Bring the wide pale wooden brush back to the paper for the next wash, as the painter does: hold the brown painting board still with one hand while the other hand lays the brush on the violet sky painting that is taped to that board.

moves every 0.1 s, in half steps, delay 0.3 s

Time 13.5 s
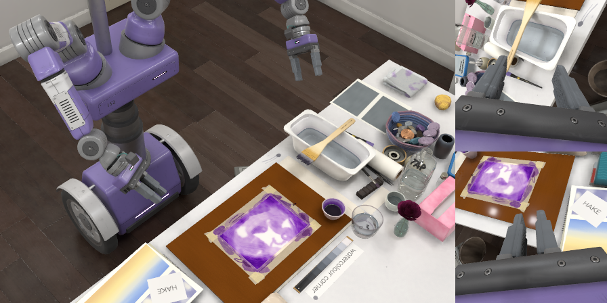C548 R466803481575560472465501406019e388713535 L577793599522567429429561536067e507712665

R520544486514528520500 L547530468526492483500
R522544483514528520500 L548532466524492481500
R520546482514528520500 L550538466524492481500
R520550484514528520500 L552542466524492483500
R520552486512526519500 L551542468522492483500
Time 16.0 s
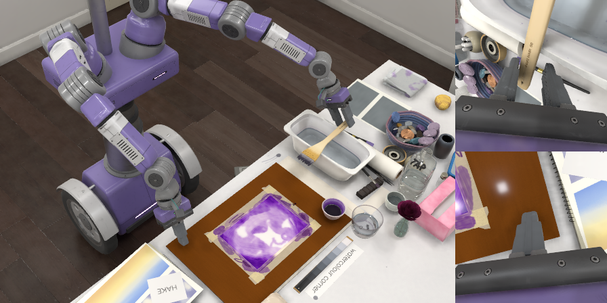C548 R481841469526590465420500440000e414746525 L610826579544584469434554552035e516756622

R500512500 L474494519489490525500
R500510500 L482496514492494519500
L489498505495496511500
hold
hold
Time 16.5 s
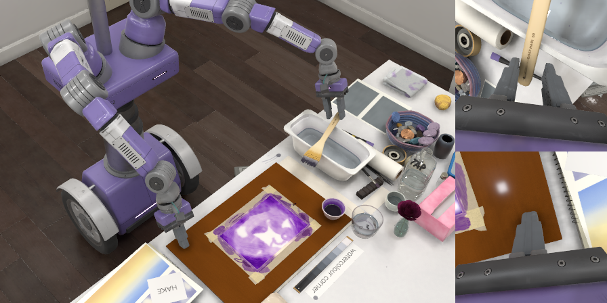C548 R481844469526590465420500440000e415749525 L602824585523590464417538541035e519753629

L500500500500500500478
hold
hold
hold
hold
hold
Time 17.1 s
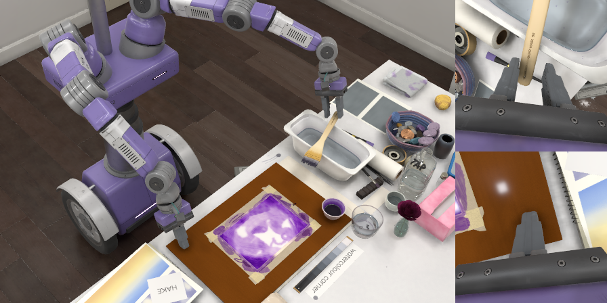C548 R481845469526590465420500440000e415749525 L601824586521590462415536539032e519753630

hold
L500490500
L500474498
L495464491
L490464483
L492474485
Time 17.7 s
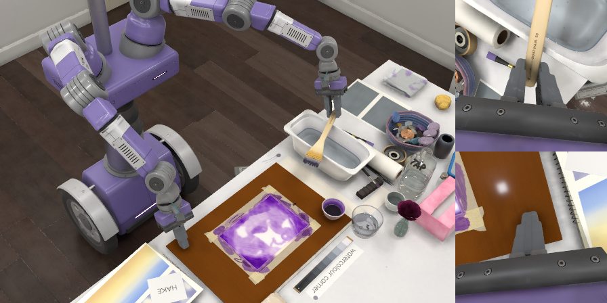C548 R481845469526590465420500440000e415749525 L601823586521590462415536539020e519752630

hold
L500498498
hold
hold
R500504500 L493498493
R500506500 L484498480
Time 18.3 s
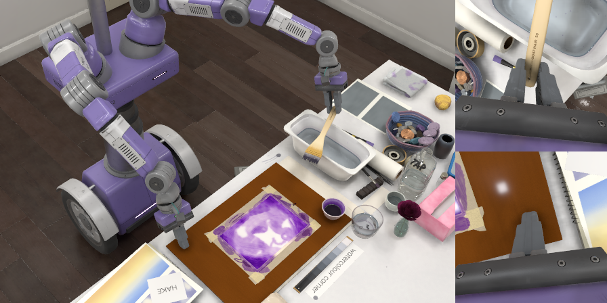C548 R481845469526590465420500440000e415749525 L599816583521590463415536539019e518747628

L467498462502498500500
L453500445502494500500
L442498430502492500500
L437498423502492500500
L432500421502490500500
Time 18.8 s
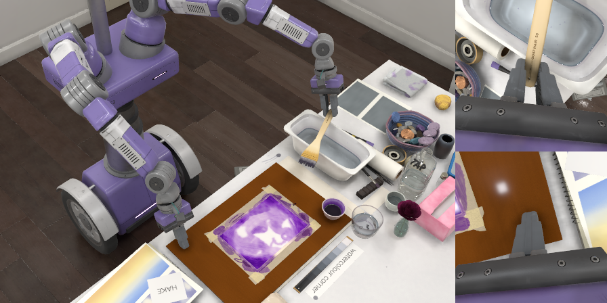C548 R481845469526590465420500440000e415749525 L596816579521590463415536539019e516744625

L432504419502490500500
L432506419504490500500
L432508419504490500500
L432510419502488500500
L432512419502488500500
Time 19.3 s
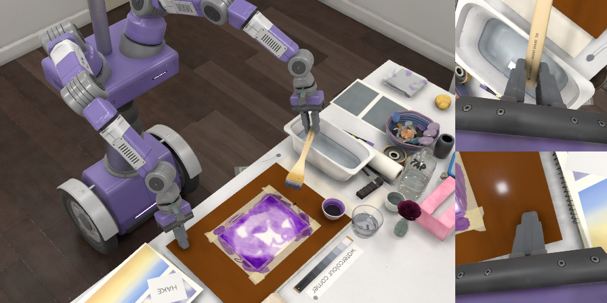C548 R481845469526590465420500440000e415749525 L577816557525591467412536532019e504735612

L432516419502490500500
L432522421502490500500
L435530423502490498500
L437538425502492498500
L444552432500494500500
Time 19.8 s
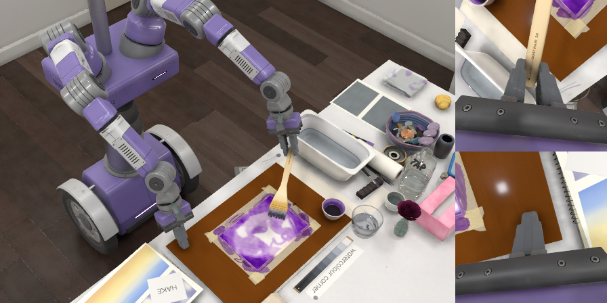C548 R481845469526590465420500440000e415749525 L561819538528592472410535524019e490738597

L453568443500496500500
L469574461
L483568478
L495552491
L500536498
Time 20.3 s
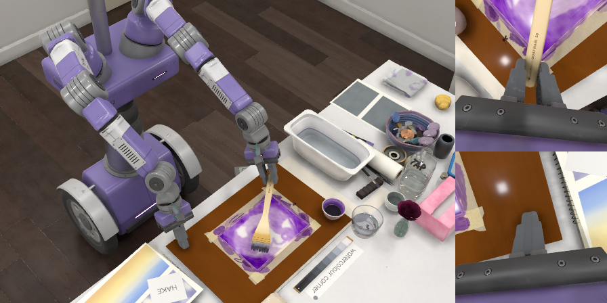C548 R481845469526590465420500440000e415749525 L544833518531592475408536518019e480754588

L500518500
L500508500
hold
L500502500
hold
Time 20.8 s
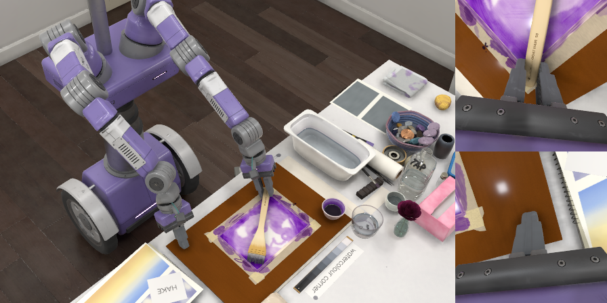C548 R481845469526590465420500440000e415749525 L543843517531592474409536518019e481765587

L500502500500500500510
hold
hold
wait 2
L496498502
L494484503
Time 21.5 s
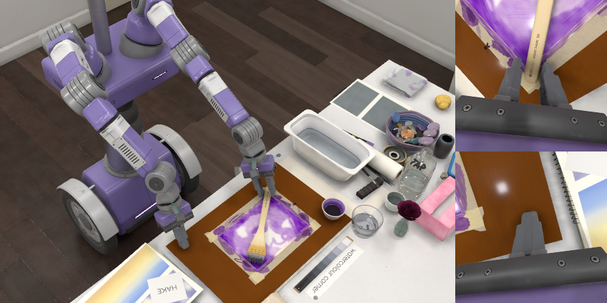C548 R481845469526590465420500440000e415749525 L543843516532591474409537518029e481765587

L491462505
L487442508500500502540
R498498500 L482428514500500500540
R498484502500500500540 L476420519502500500540e458414499
R496462504500500500540 L474418521502500500540
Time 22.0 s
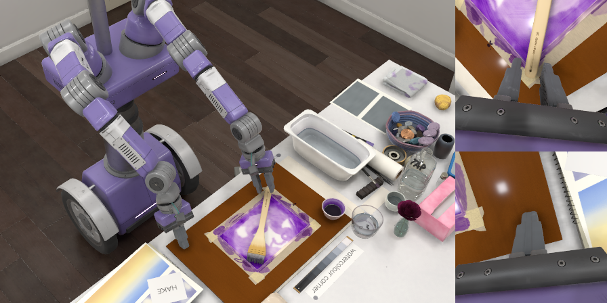C548 R481845469526590465420500440000e415749525 L541837518531592474408536518029e479759587

R493440511500500500540 L476426521500500500540
R488432518500500500540 L480442518500500500536
R483432524500500500540 L485460512
R481446524500500500540 L493478507
R484462520502500500540 L496492502
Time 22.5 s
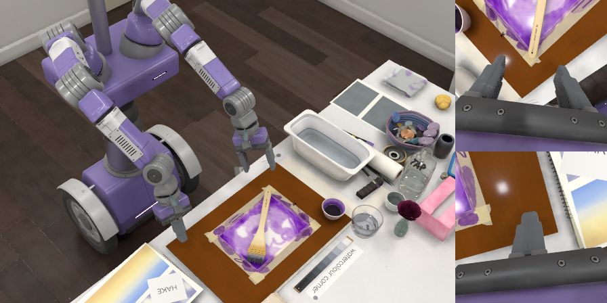C548 R480835470526590465420500440006e413743526 L535817522531592474409536518079e470738587

R491480513502500500540
R497492506500500500538
hold
hold
hold
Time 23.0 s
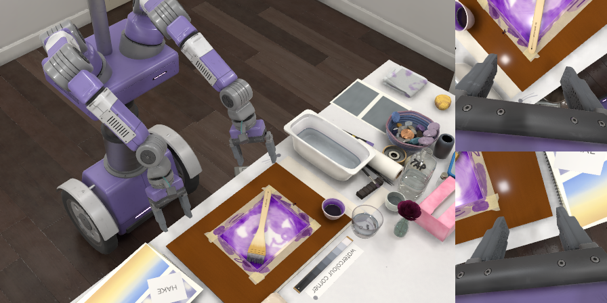C548 R476825475527590465420500440071e407730528 L534813524531592475409536518093e467732589

hold
hold
hold
hold
hold
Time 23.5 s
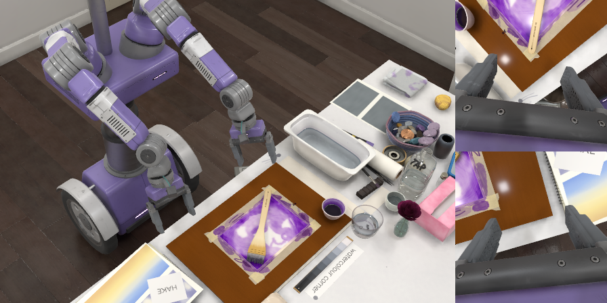C548 R476825476527590465420500440094e407730529 L534813524531592475409536518093e467732589

hold
hold
hold
hold
hold
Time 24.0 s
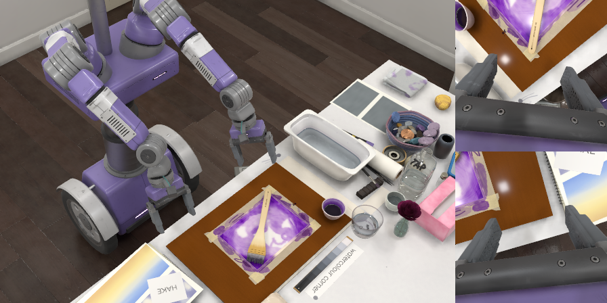C548 R476825476527590465420500440094e407730529 L534813524531592475409536518093e467732589

done
